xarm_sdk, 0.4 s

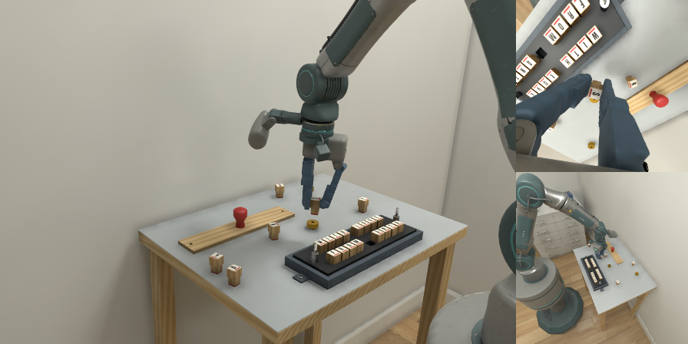R 505 -132 94, 2 2 -100, 89 46 3, 19. Camera -35 643 494, 63 -70 -34, -74 -67 2
arm.set_servo_cartesian([505.1, -131.9, 94.1, 178.4, -0.2, 117.3])
arm.set_gripper_position(175)

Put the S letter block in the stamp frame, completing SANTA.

arm.set_servo_cartesian([411.9, -169.1, 83.3, 178.8, -0.1, 88.0])
arm.set_gripper_position(0)
